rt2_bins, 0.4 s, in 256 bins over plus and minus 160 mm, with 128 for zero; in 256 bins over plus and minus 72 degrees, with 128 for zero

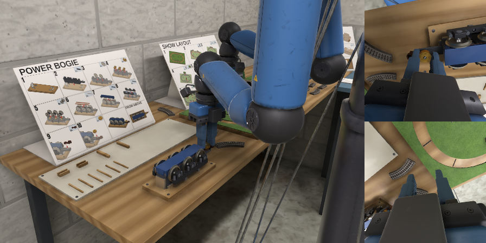R 281 -272 118, 0 0 -100, -64 -77 0, 40. L 273 -23 62, 0 0 -100, 58 81 0, 24. Base. Camera 33 772 460, 34 -86 -37, -93 -37 0

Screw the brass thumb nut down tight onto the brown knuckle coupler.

0 128 128 128 128 128 128 147 128 128 128 128 128 128 150 128 128 128
